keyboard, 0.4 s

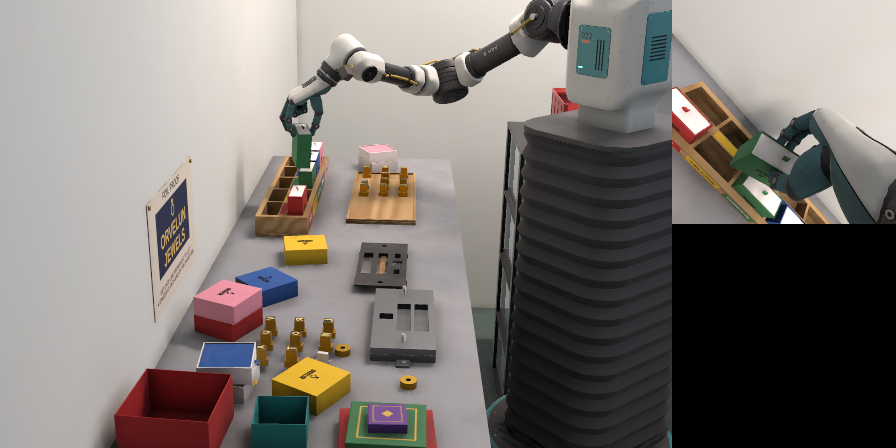R -84 532 2170, -6 100 8, -99 -4 -16, 31, tips 15 24 124, 23 70 125, 6 71 125, -10 42 56, -22 42 51. Base. Camera 738, 0 34 94, 100 0 0

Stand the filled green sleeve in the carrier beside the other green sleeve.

> a35 f39 w45 k1 e11 j6 x15
